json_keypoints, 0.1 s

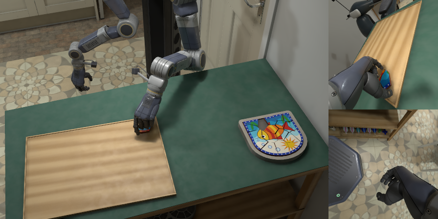R 171 -295 544, -56 0 -83, 83 0 -56, 32, tips 15 23 124, 21 70 125, 4 70 125, -12 70 122, -28 73 109. L 493 262 848, 0 0 -100, -100 5 0, 47, tips 15 -5 125, 15 -89 126, 6 -44 74, -10 -40 66, -21 -39 59. Base. Camera 1293 812 1984, -59 -34 -74, -48 87 -2
{"right": {"points": [238.7, -294.4, 643.5, 149.9, -294.5, 558.8, 192.5, -294.7, 529.8], "thumb": [15.0, 23.3, 124.2], "index": [20.9, 69.9, 125.5], "middle": [4.1, 69.7, 125.4], "ring": [-12.4, 70.1, 121.8], "little": [-27.6, 72.6, 109.4]}, "left": {"points": [492.9, 262.4, 968.4, 460.0, 263.5, 848.3, 526.6, 260.5, 848.6], "thumb": [14.7, -4.6, 124.7], "index": [15.0, -88.8, 125.6], "middle": [6.1, -43.7, 74.3], "ring": [-10.0, -40.5, 65.7], "little": [-21.5, -39.3, 59.4]}, "base": [0.0, 0.0, 0.000]}

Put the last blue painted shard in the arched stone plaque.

{"right": {"points": [238.7, -294.4, 643.4, 149.9, -294.5, 558.7, 192.5, -294.8, 529.7], "thumb": [15.0, 22.7, 124.4], "index": [20.9, 70.0, 125.5], "ring": [-12.5, 70.0, 121.8], "little": [-27.5, 72.5, 109.4]}, "left": {"points": [492.3, 263.3, 963.0, 462.5, 264.4, 842.8, 523.1, 261.7, 843.1], "thumb": [14.7, -10.6, 124.8], "index": [15.0, -81.8, 125.6], "middle": [6.2, -43.7, 73.8], "ring": [-10.1, -40.7, 65.3], "little": [-21.2, -39.2, 59.3]}, "base": [0.1, -0.1, 0.000]}
